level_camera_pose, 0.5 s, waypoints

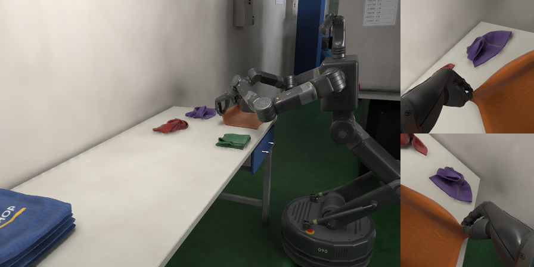R 219 538 2080, -4 100 2, -89 -4 46, 0, tips 16 41 125, 23 53 127, 7 52 126, -12 47 122, -28 49 109. L 114 537 1876, -4 100 3, 89 5 -45, 0, tips 15 -41 124, 21 -54 127, 2 -50 125, -12 -47 122, -28 -48 109. Base. Camera 1405, -1 33 94, 100 3 0
R555634770496600502411496546000t500500500i500500500m500500500r500500500l500500500 L528634719496600503589505455000t500500500i500500500m500500500r500500500l500500500 B500500500

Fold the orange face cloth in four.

R567625764485599508412483545000t505542475i496474487m497487492 L541624712485599508588517455000t506460476i497529486m504511494
